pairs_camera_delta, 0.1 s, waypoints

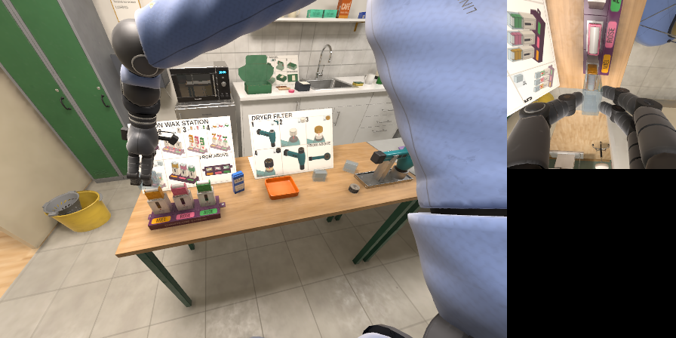R -341 19 535, -31 78 55, 21 62 -76, 26, tips 0 -25 176, 15 24 178, -15 23 178. Base. Head -8 39. Camera 559, 0 -78 -63

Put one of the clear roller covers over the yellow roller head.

position x=+0 y=+9 z=+9 rotation rx=+0.0 ry=+0.2 rz=+0.1 grip=-14 thumb thumb_x=+0 thumb_y=+8 thumb_z=-2 index index_x=+0 index_y=-5 index_z=-2 middle middle_x=+0 middle_y=-6 middle_z=-2 | base forward=+0 left=+0 turn_left=+0.0 | head pan=+0.4 tilt=+0.0
